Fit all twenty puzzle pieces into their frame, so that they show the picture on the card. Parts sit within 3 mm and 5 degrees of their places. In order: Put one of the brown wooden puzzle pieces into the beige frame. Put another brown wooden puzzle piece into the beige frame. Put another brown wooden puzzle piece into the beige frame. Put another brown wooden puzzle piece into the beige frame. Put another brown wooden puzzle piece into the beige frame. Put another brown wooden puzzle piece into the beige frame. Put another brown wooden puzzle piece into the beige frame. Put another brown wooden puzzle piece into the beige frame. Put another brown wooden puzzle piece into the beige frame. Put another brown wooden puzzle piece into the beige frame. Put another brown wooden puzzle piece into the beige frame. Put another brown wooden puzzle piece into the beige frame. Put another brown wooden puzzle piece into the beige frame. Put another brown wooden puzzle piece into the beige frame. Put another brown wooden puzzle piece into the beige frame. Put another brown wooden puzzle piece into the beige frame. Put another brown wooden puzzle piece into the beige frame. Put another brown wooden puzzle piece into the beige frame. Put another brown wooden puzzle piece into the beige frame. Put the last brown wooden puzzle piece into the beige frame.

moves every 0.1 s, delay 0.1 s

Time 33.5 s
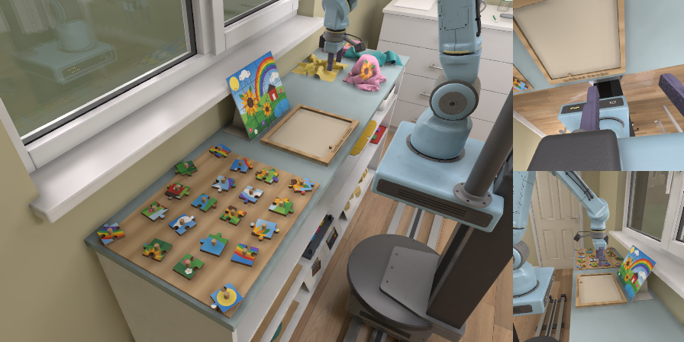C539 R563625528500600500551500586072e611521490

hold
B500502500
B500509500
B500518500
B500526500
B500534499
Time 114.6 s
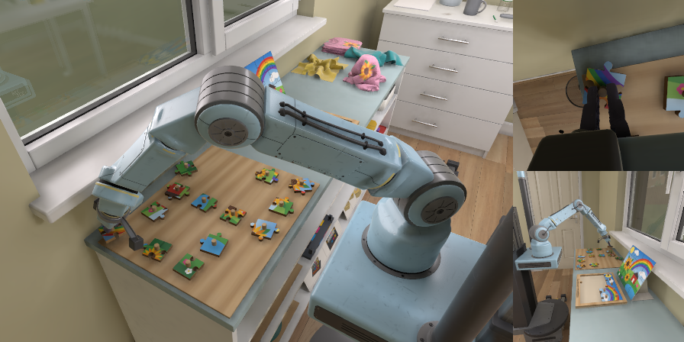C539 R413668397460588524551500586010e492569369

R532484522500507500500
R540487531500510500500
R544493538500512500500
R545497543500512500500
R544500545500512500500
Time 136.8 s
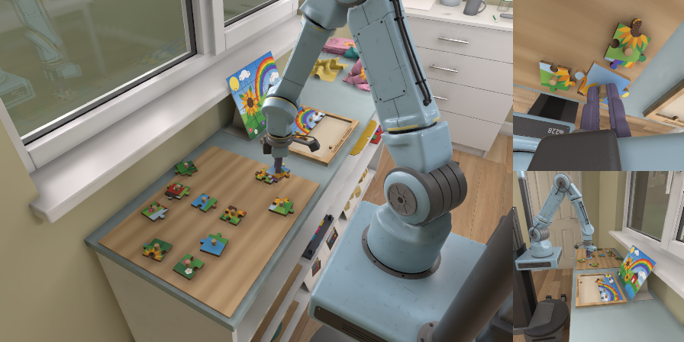C539 R517661445500600500488500599010e548536428

R511500537500468501500
R510500536500468501500
R510500536500468500500
R510500536500468500500
R510500536500468500500
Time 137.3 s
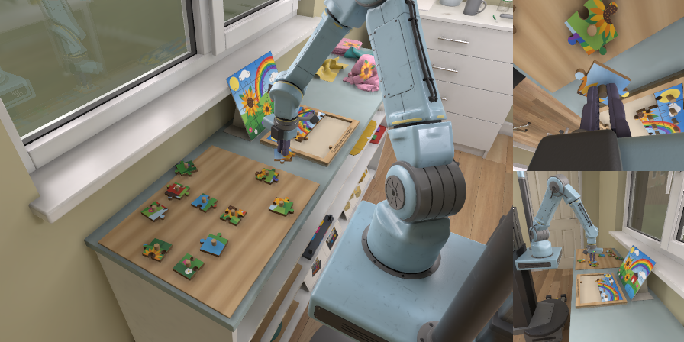C539 R523661465500600499432500574010e564542443

R510500537500468500500
R510500537500468500500
R510500536500468500500
R510500535500468500500
R510501534500470500500
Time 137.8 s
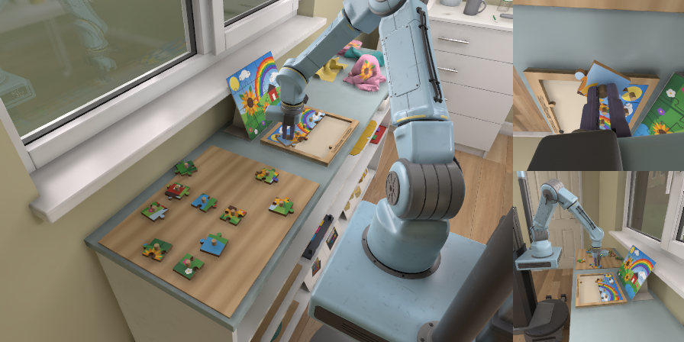C539 R528661485500600499402500521010e576551454

R508504528500475500500
R506507521500481500500
R503510513501488500500
R502512507501494500500
R500513502500498500500
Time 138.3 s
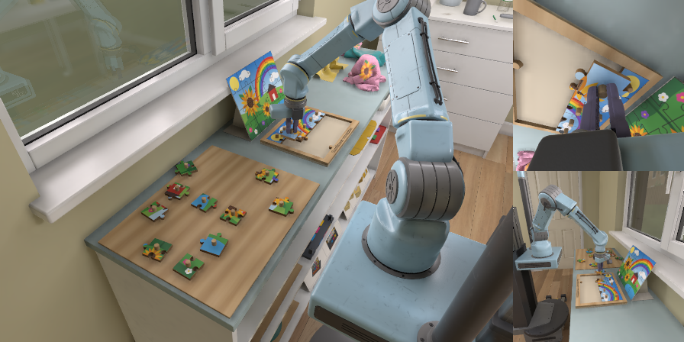C539 R532665497500600500401500485010e582559461

R500512500
R500509500
R500506500
R500503500
hold
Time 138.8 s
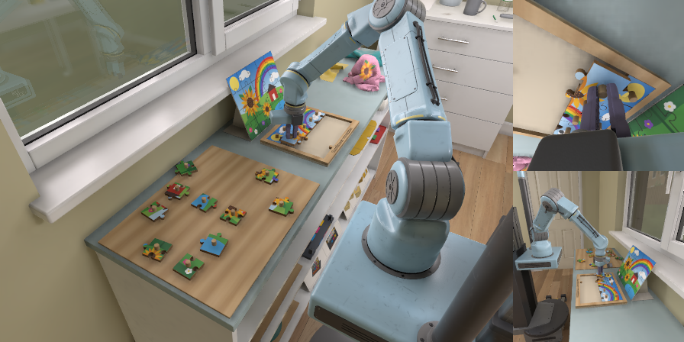C539 R532670497500600499401500484010e581563463

hold
R500501500500499500500
R500502500
R500503500
R500504500
R500504500
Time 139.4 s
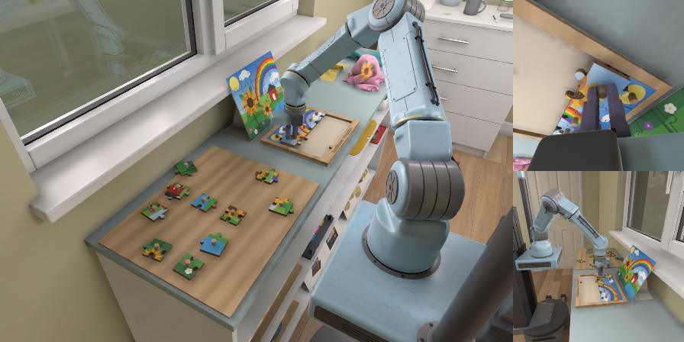C539 R532670497500600499401500483010e581564463

R500504500
R500504500
R500504500
R500503500
hold
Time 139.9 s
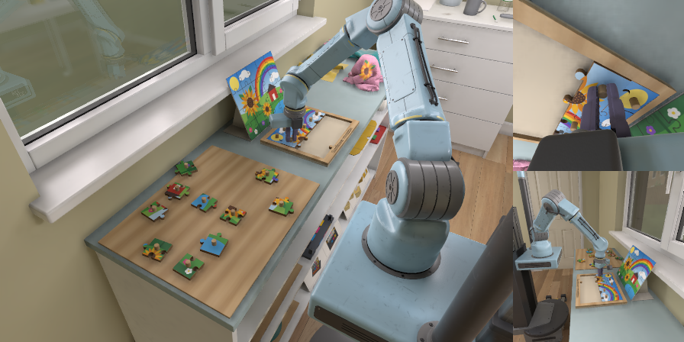C539 R532673497500600499401500483010e581565464

hold
hold
R500499500500500500514
hold
R501498500
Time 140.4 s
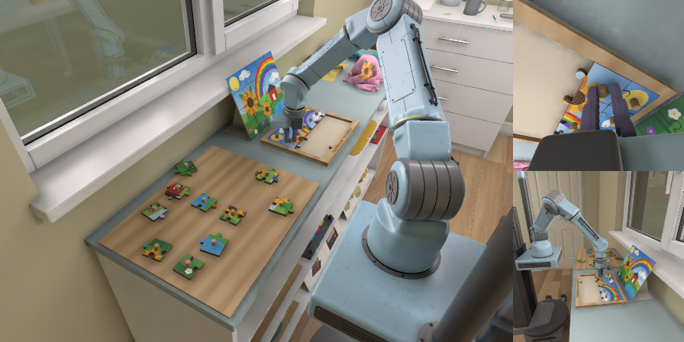C539 R532673497500600499401500483019e581565464

R502498500
R501495500
R500492500
R498486499500501500500
R495481496499503500500
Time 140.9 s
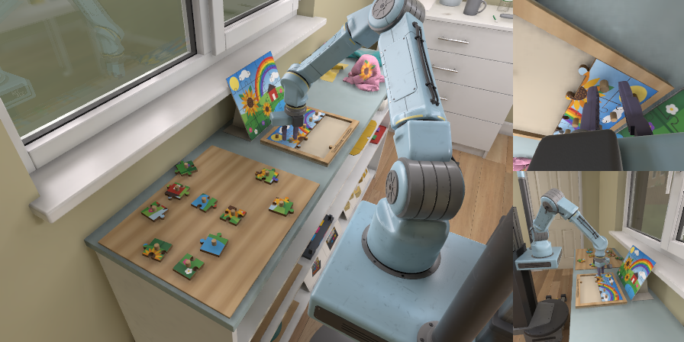C539 R532670497500600499401500483025e581564463

R487481488498506500500e497489493
R479483481498510500500e490489492
R468489471497516500500e479490492
R459494464495521500500e471493493
R454498460495523500500e468496493
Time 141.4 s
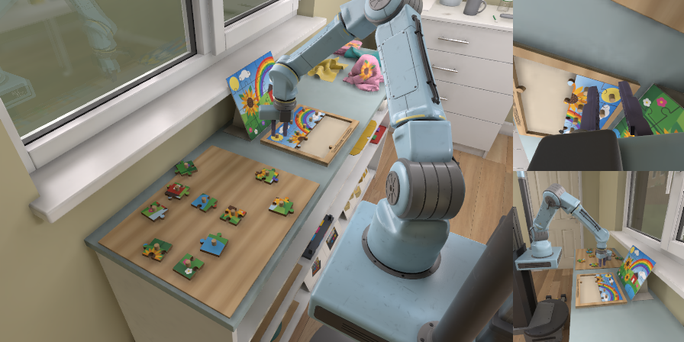C539 R521661487499600495400500504025e577557459

R453500458495523501500
R452500457495524502500
R451499458495524502500
R451499458495524502500
R452500458496524503500
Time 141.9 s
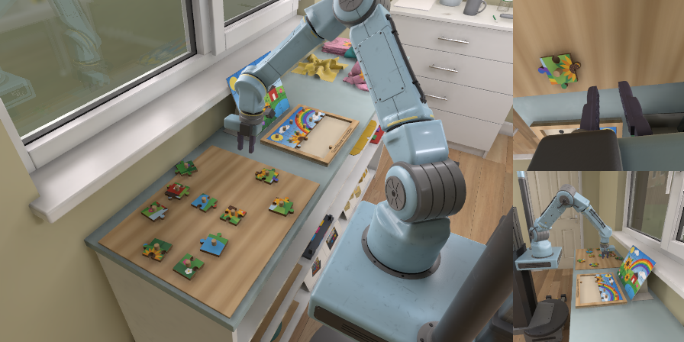C539 R494661464493599487412500547025e558556455

R452500458496524504500
R451500458496524504500
R451500460497524504500
R450499459497524504500
R451499459497524504500
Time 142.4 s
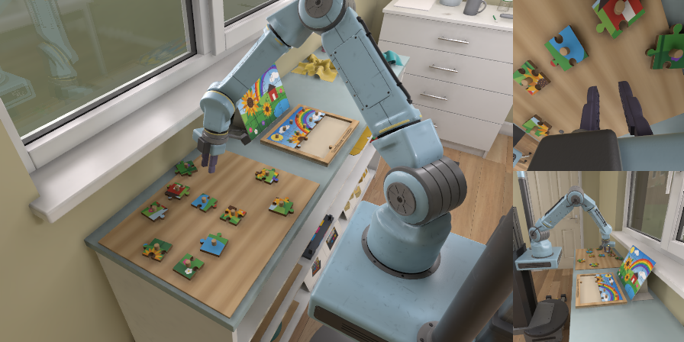C539 R467661441480597486442500582025e538555444

R452500459498524505500
R453501461499523505500
R457502465499520505500
R467506474499515504500
R476509482499511502500
